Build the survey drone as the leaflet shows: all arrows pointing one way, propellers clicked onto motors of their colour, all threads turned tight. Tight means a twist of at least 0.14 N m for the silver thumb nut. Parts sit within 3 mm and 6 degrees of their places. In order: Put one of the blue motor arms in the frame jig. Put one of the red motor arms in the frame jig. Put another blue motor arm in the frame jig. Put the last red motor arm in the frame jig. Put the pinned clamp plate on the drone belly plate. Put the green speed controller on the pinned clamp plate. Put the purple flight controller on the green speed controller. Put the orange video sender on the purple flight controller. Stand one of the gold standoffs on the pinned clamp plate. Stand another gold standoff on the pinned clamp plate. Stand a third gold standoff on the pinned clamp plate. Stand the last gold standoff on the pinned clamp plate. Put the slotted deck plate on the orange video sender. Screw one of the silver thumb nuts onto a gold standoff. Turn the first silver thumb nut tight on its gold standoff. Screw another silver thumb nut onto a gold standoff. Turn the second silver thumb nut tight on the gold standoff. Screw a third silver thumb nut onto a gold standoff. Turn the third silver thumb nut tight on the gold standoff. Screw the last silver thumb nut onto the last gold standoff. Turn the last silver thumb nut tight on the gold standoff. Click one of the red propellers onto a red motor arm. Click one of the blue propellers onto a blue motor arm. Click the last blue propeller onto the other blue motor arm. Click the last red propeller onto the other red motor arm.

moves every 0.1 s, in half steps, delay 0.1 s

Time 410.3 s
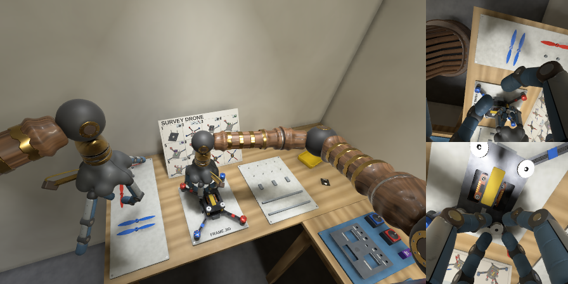C543 R495694382501600500401501487030t500476678i525500679m500525679r475499678e599616382 L437636330500600500403500523024t500522663i645500659m500478663r354500658e372571249

R502498499498404501500
R503498500500404500500
R503498498500404500500e494472509
R503498498500404500500
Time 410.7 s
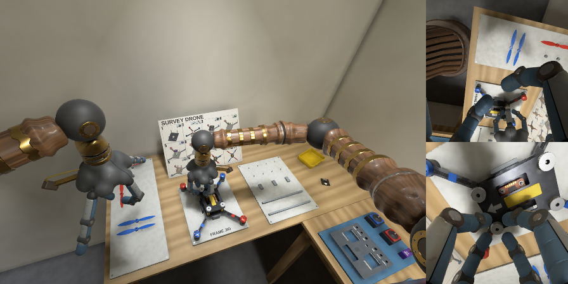C543 R495694382500600500436500423030t500476678i525500679m500525679r475499678e599609384 L437636330500600500403500523024t500522663i645500659m500478663r354500658e372571249

R503498498500404500500e493472508
R502498499498404501500
R503498500500404500500e494478505
R502498499501406502500
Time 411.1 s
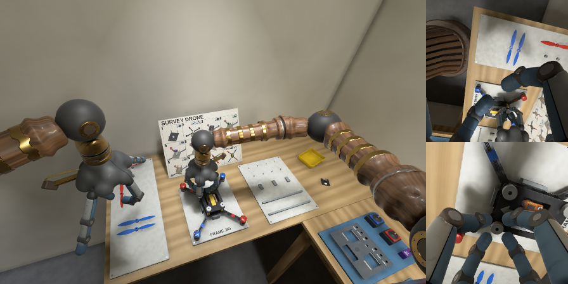C543 R495694382500600500504500400030t500476678i525500679m500525679r475499678e598603386 L437636330500600500403500523024t500522663i645500659m500478663r354500658e372571249

R502498499501406502500e494476505
R503500498500404500500
R504498499500404500500
R503500498498404501500e492480503
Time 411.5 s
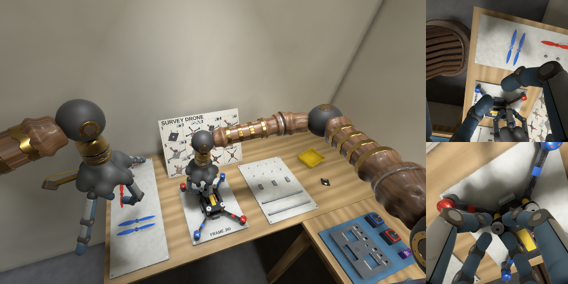C543 R495694382500600500570500429030t500476678i525500679m500525679r475499678e597599386 L437636330500600500403500523024t500522663i645500659m500478663r354500658e372571249

R502500499500404500500
R503498500500426500500
R503500498500466500500
hold
